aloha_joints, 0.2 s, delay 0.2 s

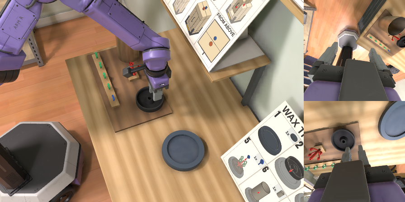R joints 144 9 -41 102 37 -55 -17, 416 -522 124, 0 0 -100, -40 -92 0, 24. L joints 128 5 75 76 94 110 -149, 462 -52 309, 0 0 -100, 0 -100 0, 94. Torso joints 730. Base. Camera -30 -946 1010, 39 39 -84, 71 -71 0
[2.233, 0.093, 1.313, 1.332, 1.633, 1.914, -2.606, 1.00, 2.517, 0.164, -0.711, 1.778, 0.645, -0.952, -0.295, 0.26, 0.730, 0.000, 0.000, 0.000]

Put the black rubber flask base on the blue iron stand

[2.231, 0.090, 1.311, 1.326, 1.633, 1.916, -2.610, 1.00, 2.473, 0.195, -0.689, 1.775, 0.641, -0.892, -0.322, 0.26, 0.730, 0.000, 0.000, 0.000]
